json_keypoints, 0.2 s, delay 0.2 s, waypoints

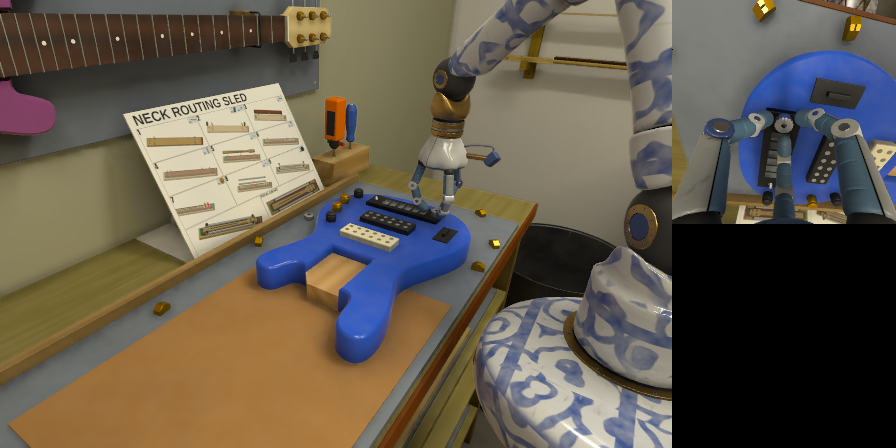R 419 -244 84, -1 1 -100, 33 94 1, 30, tips 0 -23 146, 20 11 146, -20 12 147. Base. Camera 139 558 459, 49 -75 -45, -83 -56 3
{"arm": {"points": [420.8, -245.6, 203.7, 411.3, -267.5, 83.4, 427.7, -220.3, 83.9], "thumb": [0.0, -22.5, 146.4], "index": [20.0, 11.3, 146.4], "middle": [-20.2, 12.0, 146.9]}, "base": [0.0, 0.0, 0.000]}

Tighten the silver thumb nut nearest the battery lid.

{"arm": {"points": [420.1, -245.7, 203.7, 432.1, -265.4, 83.4, 406.6, -223.3, 84.0], "thumb": [0.0, -21.8, 145.8], "index": [20.2, 11.3, 146.4], "middle": [-20.1, 12.0, 146.9]}, "base": [0.1, 0.9, 0.000]}
